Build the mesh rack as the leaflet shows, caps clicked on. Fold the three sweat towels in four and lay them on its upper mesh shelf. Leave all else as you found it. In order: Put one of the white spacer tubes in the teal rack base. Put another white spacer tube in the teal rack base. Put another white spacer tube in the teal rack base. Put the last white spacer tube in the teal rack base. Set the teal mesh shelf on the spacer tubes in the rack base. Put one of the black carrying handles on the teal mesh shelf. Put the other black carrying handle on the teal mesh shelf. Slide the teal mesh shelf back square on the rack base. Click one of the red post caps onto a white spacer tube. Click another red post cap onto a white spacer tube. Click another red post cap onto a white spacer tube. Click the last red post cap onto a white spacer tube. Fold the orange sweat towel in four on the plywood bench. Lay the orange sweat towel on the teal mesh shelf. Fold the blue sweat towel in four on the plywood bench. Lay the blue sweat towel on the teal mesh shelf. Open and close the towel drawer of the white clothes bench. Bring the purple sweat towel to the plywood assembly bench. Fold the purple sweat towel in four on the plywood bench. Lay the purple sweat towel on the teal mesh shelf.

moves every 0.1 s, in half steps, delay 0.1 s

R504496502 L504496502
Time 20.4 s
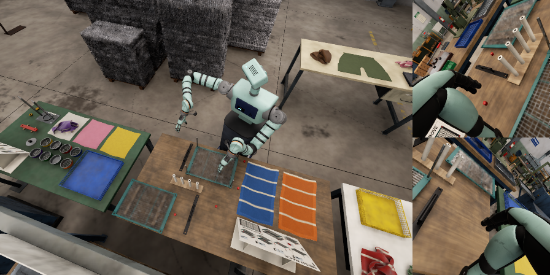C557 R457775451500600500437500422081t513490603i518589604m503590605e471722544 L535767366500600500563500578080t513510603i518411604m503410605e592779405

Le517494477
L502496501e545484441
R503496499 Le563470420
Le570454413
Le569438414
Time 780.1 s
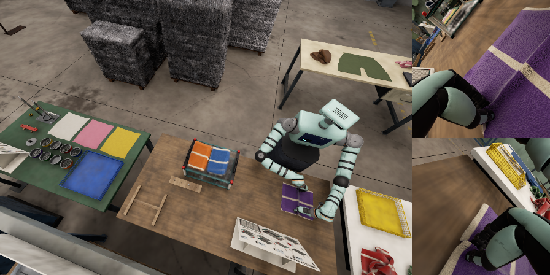C557 R689824342500600500594500465004t513524604i518540605m504542605e610783393 L674825302499600499595500469001t512470604i515457606m504456605e746785345

hold
hold
R499488502 L502488501501500498500
R499472502 L503472499
R501464503 L504462502
R503460503500498500500m500492496 L503458503
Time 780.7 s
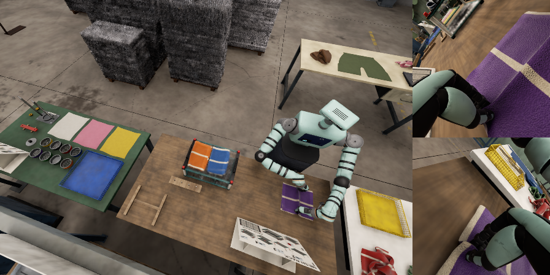C557 R689821342500600500594500465005t513524604i518540605m504542605e610782393 L674821302500600500595500469001t512470604i515457606m504456605e746784344

R503460503 L505460504
R501460503 L505460504502502501500
R502462505t502524492 L503460503
R504462506 L505460504
R505462509501498498500 L508462508500498500500
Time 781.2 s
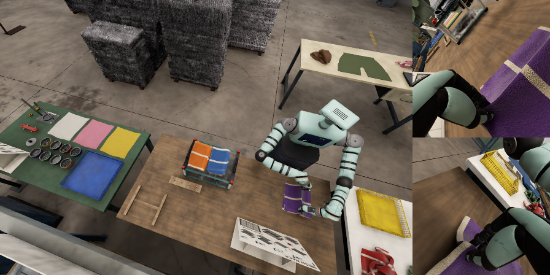C557 R689811342500600500594500466004t513524605i518540605m502541605e608775390 L675811302500600500595500468001t512470604i515457606m504456605e747780342

R506462511m502492496 L509462510
R507462514 L510462513
R507464514500498500500 L510464513500498500500
R509464515 L510464513
R510466513502498501500 L512466514
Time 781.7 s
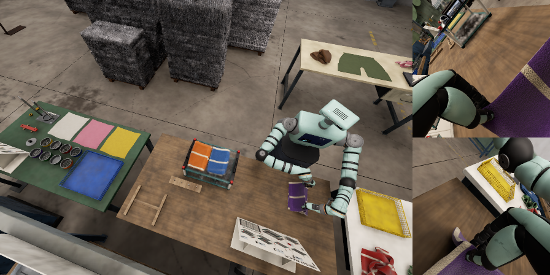C557 R691801345500600500594500467004t513524605i518540605m502541606e607769389 L677801305500600500595500470001t512470604i515457606m504456605e751779340

R509466515502498501500 L512466514500498500500
R510466517500498500500 L513466514
R513468521500498500500 L517468516501498498500
R514468519500496500500 L518468519501498498500
R515470522 L518470519500496500500
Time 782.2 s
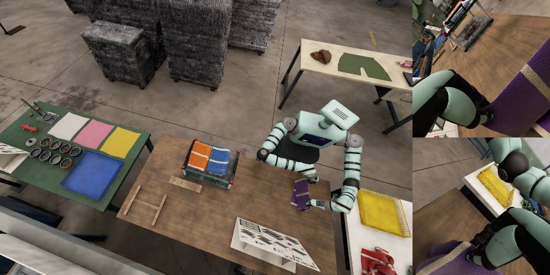C557 R694792349500600500595500469004t513524605i518540605m502541606e607762387 L681792308501600500596499472001t512470604i515457606m504456605e755777339

R515472522500498500500 L516472518
R509482515500498500500 L512482514
hold
hold
hold
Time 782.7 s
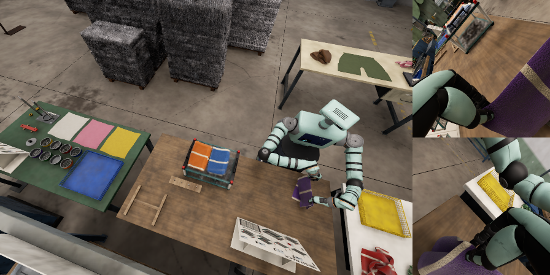C557 R696788352500600500596500471004t513524605i518540605m502541606e608759385 L683788311501600500596499473001t512470604i515457606m504456605e760776338

hold
hold
L502496501
L500496500
hold
hold
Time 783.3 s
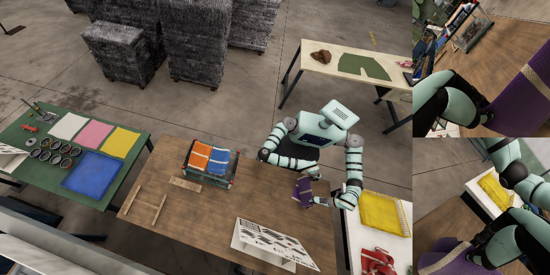C557 R696788352500600500596500471004t513524605i518540605m502541606e608759386 L683788311501600500596500473001t512470604i515457606m504456605e759776338

hold
hold
R501492503 L501492503
R501480503e500474504 L501478503e506466501
R502464505e501448513 L501460503e514438504
R502448505497500501500e502434516 L502446505e510426507
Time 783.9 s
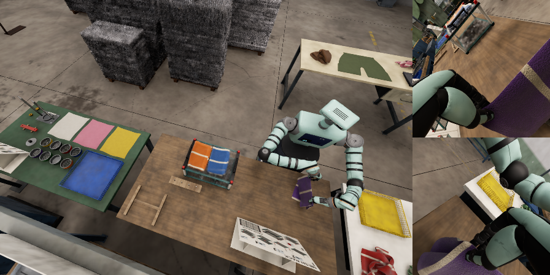C557 R696786352500600501596500471004t513524605i518540605m502541606e608756386 L683786311501600500596499473001t512470604i515457606m504456605e760773337

R502446505e503438514 L504446506499500502500e506430507
R501450503e505444513 L501450503e501436509
R500460500e505452513 L500460500e495444511
R500462500e505456513 L500462500e494448513
R499460502e505454513 L500460500e493448512
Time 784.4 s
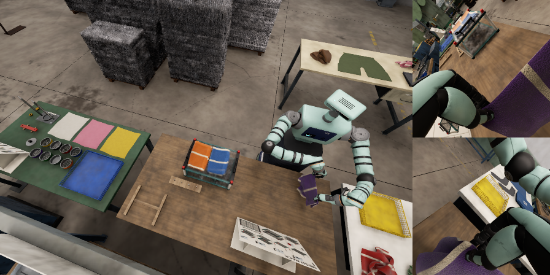C557 R696773353500600500596500471004t513524605i518540605m502541606e609739390 L683772312500600500596500473001t512470604i515457606m504456605e762754339

R501458503e504454511 L499458502e493448512
R501460503e504458511 L501462503e493452512
R501466503e504462511 L502468501e491454511
R499478502501500498500e505470509 L500478500e491462511
R500492500503500499500 L500492500501498498500
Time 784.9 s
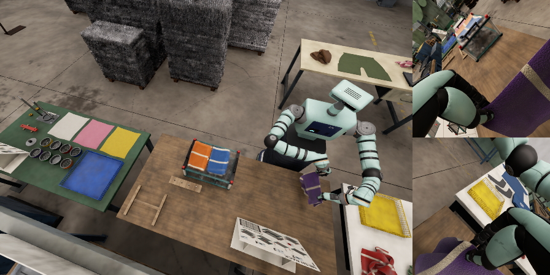C557 R696762352500600499596500471004t513524605i518540605m502541606e610726393 L683762311500600500596500473001t512470604i515457606m504456605e762740343

hold
L502498501500500500500
hold
hold
hold
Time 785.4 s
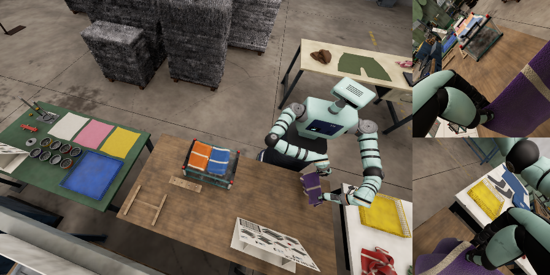C557 R696762352500600501596500471004t513524605i518540605m502541606e611724393 L683762311501600501596500473001t512470604i515457606m504456605e761738343

hold
hold
hold
R501496503
hold
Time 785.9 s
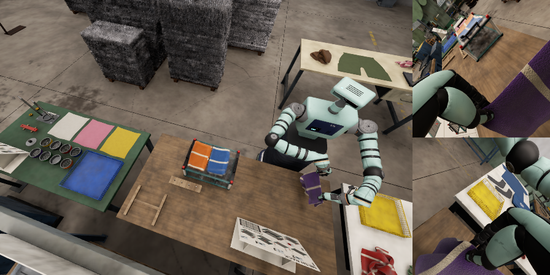C557 R696762352500600501596500471004t513524605i518540605m502541606e611724393 L683762311500600500596500473001t512470604i515457606m504456605e761738343

hold
hold
hold
hold
hold
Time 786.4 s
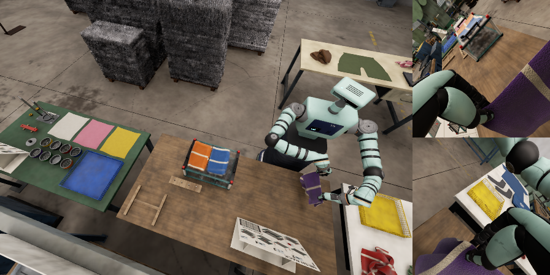C557 R696762352500600501596500471004t513524605i518540605m502541606e611724393 L683762311500600500596500473001t512470604i515457606m504456605e761738343

hold
hold
hold
hold
hold
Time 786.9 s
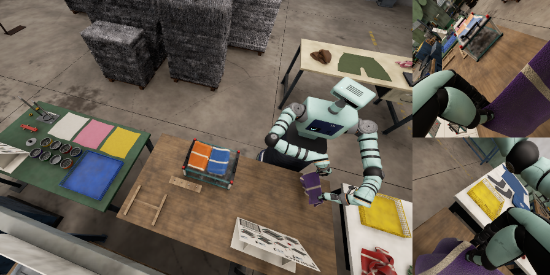C557 R696762352500600501596500471004t513524605i518540605m502541606e611724393 L683762311500600500596500473001t512470604i515457606m504456605e761738343

hold
hold
hold
R501490503e502494501 L501490503e495490502
R500476504e503480503 L501476503e493476506
R502464505e504466506 L500462504e492462508
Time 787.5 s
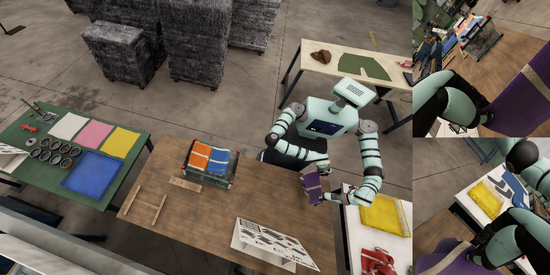C557 R696760352500600501596500471004t513524605i518540605m502541606e611723393 L683760311501600500596500473001t512470604i515457606m504456605e761737343

R502454505e504458506 L502452505e492454509
R500446504497500501500e506452507 L501444503e490448509
R501454503e504458506 L501454503e490452509
R502462501e505464504 L501462503e492458509
R500462500e505464504 L500462500e490458509
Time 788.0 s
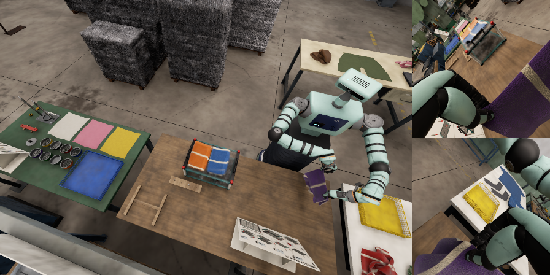C557 R696748353500600500596500471004t513524605i518540605m502541606e611711395 L683748312500600500596500473001t512470604i515457606m504456605e760725345

R499460502e504464506 L500460500e490458509
R501460503e505464504 L501460503e492458508
R501460503e505464504 L501460503e492458508
R500462504e503464503 L501462503e491460507
R501460503501500498500e503464503 L501460503e491462507
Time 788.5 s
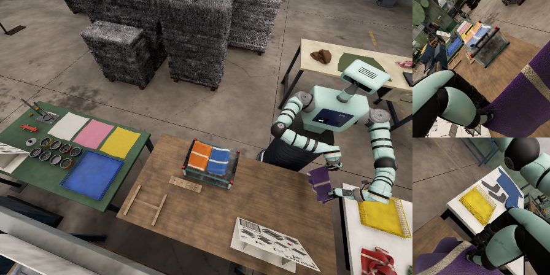C557 R696737352500600500596500471004t513524605i518540605m502541606e612700397 L683737311500600500596500473001t512470604i515457606m504456605e759713347

R501462503e504466502 L501462503e491462505
R501464503500500500500e504468502 L502464501e493462506
R501464503e504468502 L502466501e491464505
R501470503e504470502 L501470503e493468506
R501484503e503484499 L501482503e494480504
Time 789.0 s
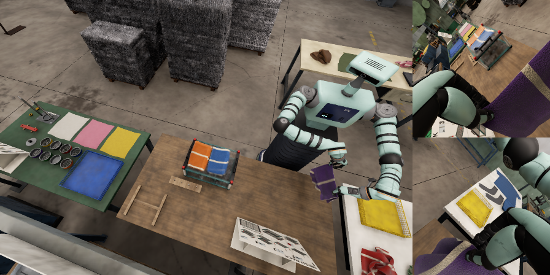C557 R696727352500600500596500471004t513524605i518540605m502541606e613690398 L683728311500600501596500473001t512470604i515457606m504456605e757703349

Le494494504
hold
hold
L501496503
hold
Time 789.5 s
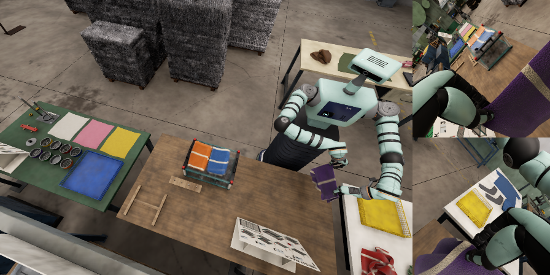C557 R696727352500600500596500471004t513524605i518540605m502541606e613688398 L683727311501600500596500473001t512470604i515457606m504456605e757701349

hold
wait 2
L501494503
L503490503500500504500
L506484507501500509500
L509474510503502512500
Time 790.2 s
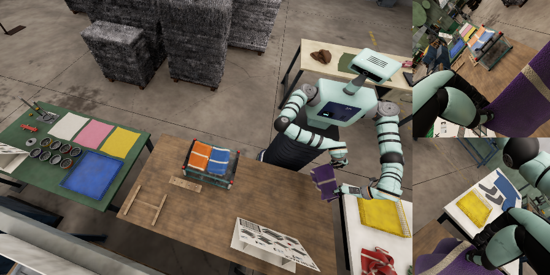C557 R696727352500600500596500471004t513524605i518540605m502541606e613688398 L683726311499600501596501474001t512470604i515457606m504456605e758701349

L510468513505502518500
L512466514507502520500
L512464514507502520500
L512462514506500522500
L512462514506500522500
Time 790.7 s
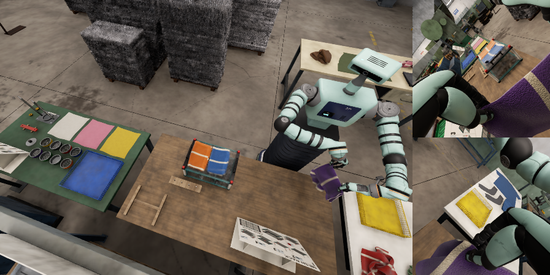C557 R696727352500600500596500471004t513524605i518540605m502541606e613688398 L685718314483598505595518473001t512470604i515457606m504455605e764704349

L512464514507502520500
L509464515507502520500m500508496
L509464515506502522500
L512466514506502522500
L510470511505502518500i501516493
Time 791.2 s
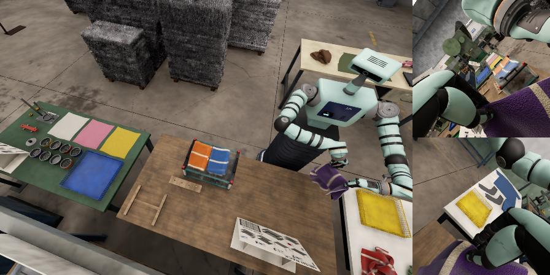C557 R696727352500600500596500471004t513524605i518540605m502541606e613688398 L687709317463592511588538473001t512469604i515456606m503455606e770708350

L507474509505502513500
L505482509504500511500
L501488507501500507500
L500492504
hold
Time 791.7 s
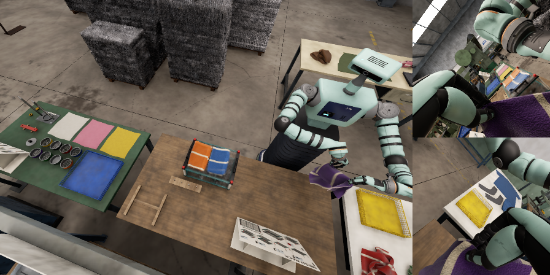C557 R696727352500600500596500471004t513524605i518540605m502541606e613688398 L689703319452587514583550474001t513469604i518456606m503455606e772711351

L501496503502500501500
hold
hold
hold
hold
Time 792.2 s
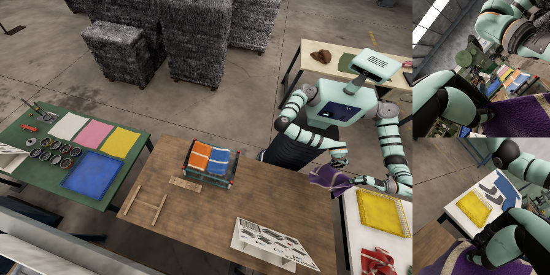C557 R696727352500600500596500471004t513524605i518540605m502541606e613688398 L689703319452586515583550475001t513469604i518456606m503455606e772711351

hold
hold
hold
hold
hold
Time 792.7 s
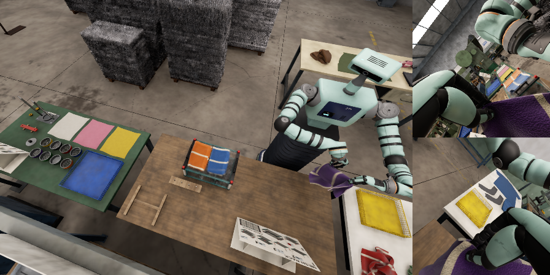C557 R696727352500600500596500471004t513524605i518540605m502541606e613688398 L689703319452586515583550474001t513469604i518456606m503455606e772711351

Rt501517495i499493497m501499498
Rt500498500i501516503m500517501
Rt500482500i500530502m500530501 L500496504
Rt500478500i500533500m501530500
Ri499523498
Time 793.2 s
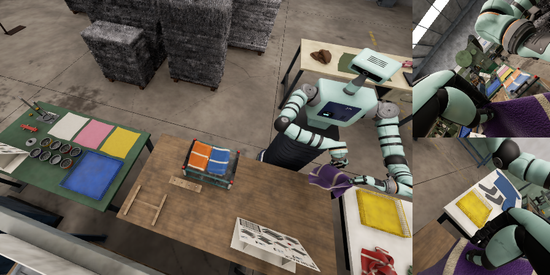C557 R696727352500600500596500471020t513521605i519553607m502556607e613688398 L689703319452586515583550474001t513469604i518456606m503455606e772711351

Rm501509498
hold
hold
hold
hold
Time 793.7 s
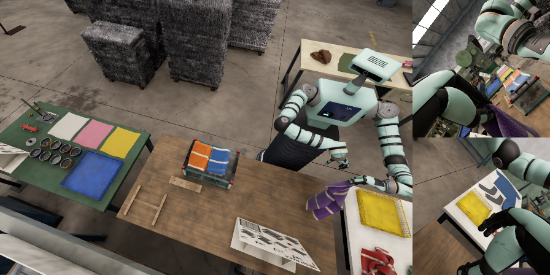C557 R696727352500600500596500471060t513503605i518576605m503576605e613688398 L689703319452586515583550475001t513469604i518457606m503455606e772711351

hold
hold
hold
hold
hold
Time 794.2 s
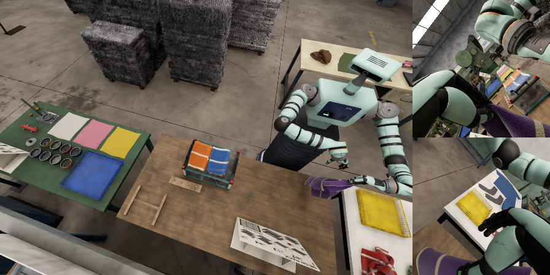C557 R696727352500600500596500471061t513503605i518576605m503576605e613688398 L689703319452586515583550474001t513469604i518457606m503455606e772711351

hold
hold
hold
R496494505502504501500 L501496503
R493490506503508499500 L503496503499500502500
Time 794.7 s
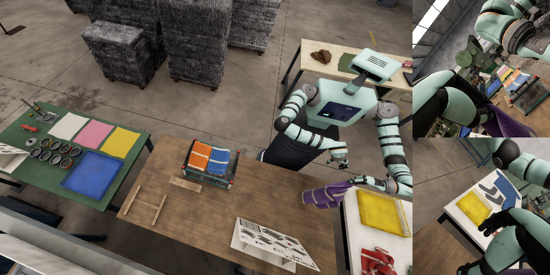C557 R696727352500600500596500471061t513503605i518576605m503576605e613688398 L689703319452586515583550474001t513469604i518457606m503455606e772711351

R488486508505512498500 L504494506500500504500
R483484510508516497500 L506494507502500505500
R480482511509518495500 L506494507502500505500
R478480510509520495500 L506494507501500507500
R480480511509520495500 L508494506503500508500
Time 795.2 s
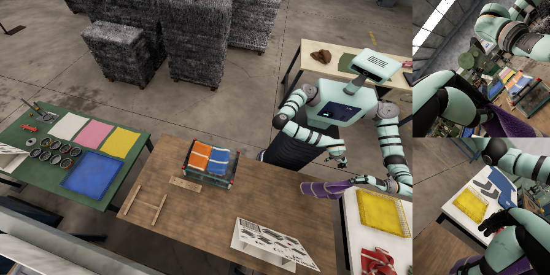C557 R692723354503600506591500459061t513503605i518576605m503576605e609685401 L690703320449584516581554475001t513469604i518457606m503455606e773712351

R480480511509520495500 L508494506503500508500
R479482508509520495500 L507494505501500507500
R479484508509520495500 L506494507502500505500
R480486507507520494500 L506492507502502505500
R481488505506520492500 L508492506501502507500
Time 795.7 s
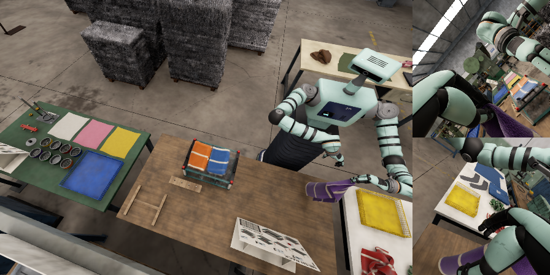C557 R686719356510599513581499441061t513503605i518576605m503576605e604681407 L691702321443580517577559476001t513469604i518457606m503455606e775715352

R481490503507518490500 L508494506501500507500
R481494503505518489500 L506494507503500508500
R481496503505520489500 L506494507503500508500
R482494501504520491500 L507494505502500505500
R482494501504518491500 L508494506502500505500
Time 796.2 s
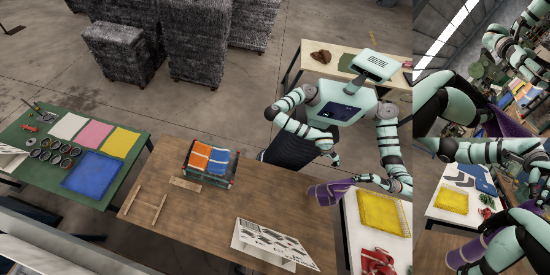C557 R681717357522596515568496427061t513503605i518576605m503576605e598681413 L693700322438576519572565477001t513469604i518457606m503455606e776718354

R482494501505518489500 L508494506501500507500
R482494501505518489500 L508494508501500507500
R482496501505518489500 L506494507501500507500
R482496501505520489500 L507494505501500507500
R482494501505520489500 L508494506504500506500
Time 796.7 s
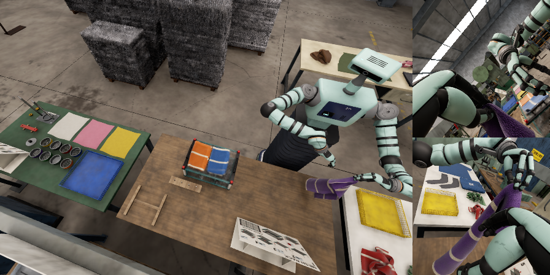C557 R676716356535593514554493416061t513503605i518576605m503576605e594681419 L694699323433572520568570478001t513469604i518456606m503455606e777721355

R482494501505518489500 L508494506504500506500
R484496502505518489500 L508494506501500507500
R482496501502518490500 L508494506501500507500
R481496503502518490500 L507494505501500507500
R483494504505520489500 L507494505501500507500
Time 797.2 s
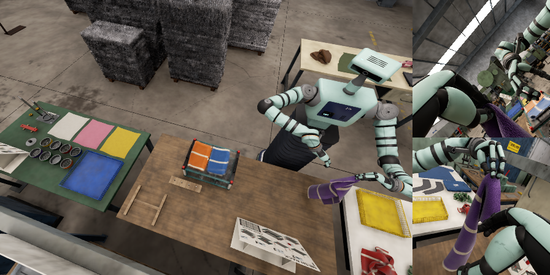C557 R671715356547588510536492407061t513503605i518576605m503576605e591681426 L696698324429567522564574480001t513469604i518456606m503455606e778723357

R482494501505520489500 L508494506501500507500
R484496502505518489500 L508494508502500505500
R484496502505518489500 L506494507504500506500
R484494502505518489500 L507494505503500508500
R482494501505520489500 L508494506501500507500
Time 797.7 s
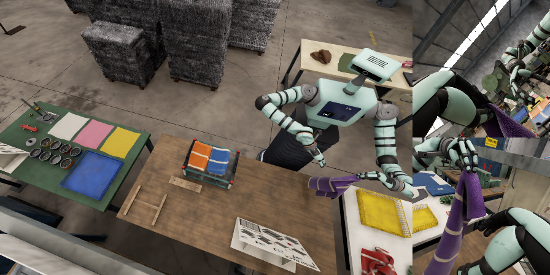C557 R666715355557582505518493402061t513503605i518576605m503576605e588680432 L697697325425562523559579482001t513469604i518456606m503455606e779726358

R484494502505520489500 L508494506501502507500
R483496504505518489500 L508494506501502507500
R484496502504518491500 L508494506501500507500
R484494502504518491500 L508494506501500507500
R486494503504516491500 L507496505502500505500
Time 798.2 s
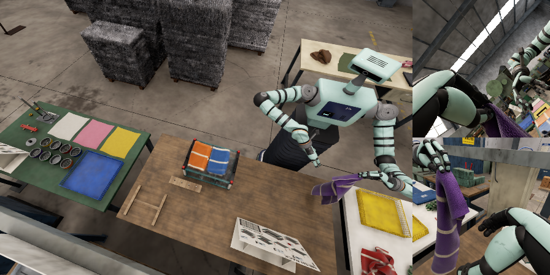C557 R661714355566575497499497400061t513503605i518576605m503576605e587679438 L699696326421556525554583483001t513469604i518456606m503455606e779728360

R490496502503514493500 L505496504503500503500
R495498502502510494500 L505496504501500503500
R497496501
R499496502500502500500 L504496502499500502500
hold
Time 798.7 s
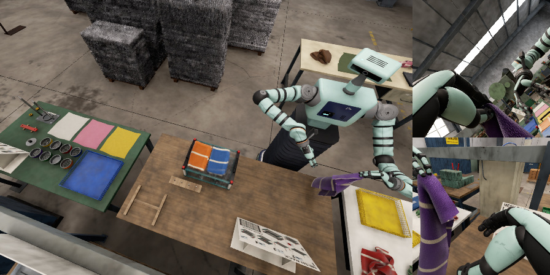C557 R659713355570571491488500401061t513503605i518576605m503576605e586679441 L700696326419554525551584484001t513469604i518456606m503455606e779730361

hold
hold
hold
hold
B500497500
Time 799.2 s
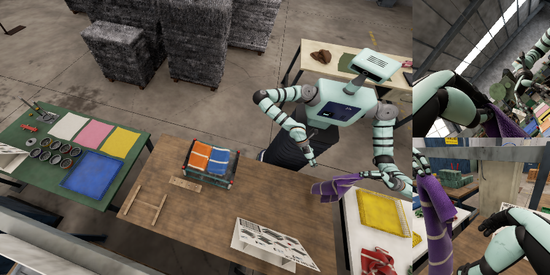C557 R658713355570571491487500401061t513503605i518576605m503576605e586679441 L700696326419553525551585484001t513469604i518456606m503455606e779730361

B500489500
B500478500
B499467500
R482500507499500497500 B499457500
B499449500
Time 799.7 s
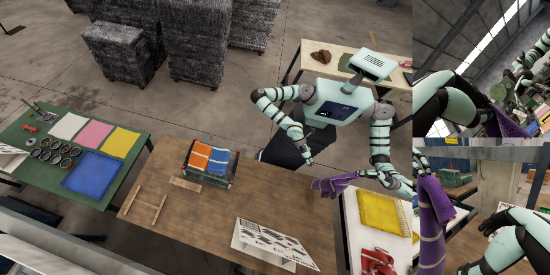C557 R652713357569572491487500401061t513503605i518576605m503576605e577679444 L694696328419552525550585484001t513469604i518456606m503455606e771730364

B499443500
B499439500
B499437500
B499437500
B499438500
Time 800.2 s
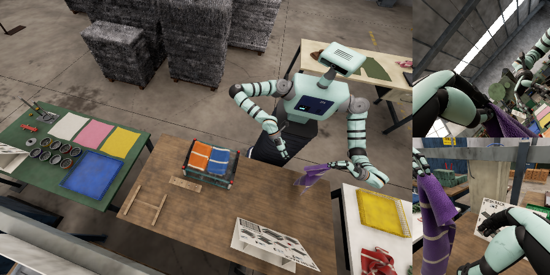C557 R619713368570571491487500401061t513503605i518576605m503576605e547679454 L661696339419553525551585484001t513469604i518456606m503455606e741730374

R503496503 B499441500
B499447500
B499454500
B499463500
B499472500
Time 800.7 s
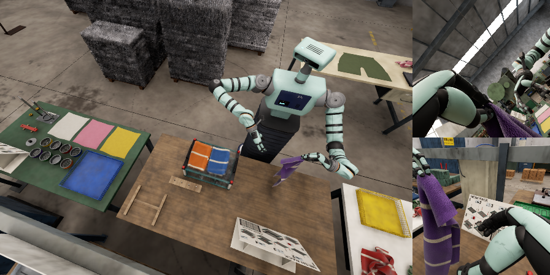C557 R589713378570571491487500401061t513503605i518576605m503576605e518679464 L630696350419554525551584484001t513469604i518456606m503455606e711730384

B500483500
hold
hold
hold
hold
